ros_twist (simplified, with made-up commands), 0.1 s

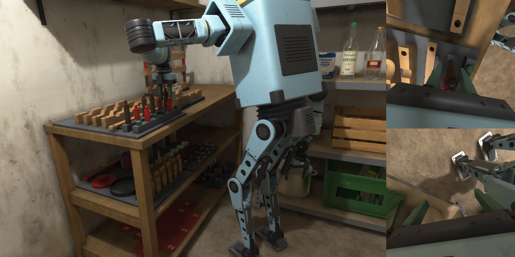R -26 -262 396, 6 14 -99, 30 94 15, 110. L 295 389 930, 0 0 -100, -88 -48 0, 41. Base. Camera -788 950 1172, 79 -52 -32, -56 -83 -4

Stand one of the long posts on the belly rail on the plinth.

right_twist: {linear: {x: 0.000, y: 0.000, z: 0.000}, angular: {x: 0.00, y: 0.00, z: 0.00}}
right_gripper: {position: 0.110}
left_twist: {linear: {x: -0.001, y: 0.000, z: -0.013}, angular: {x: 0.00, y: 0.00, z: 0.00}}
left_gripper: {position: 0.041}
cmd_vel: {linear: {x: 0.000, y: 0.000}, angular: {z: 0.00}}
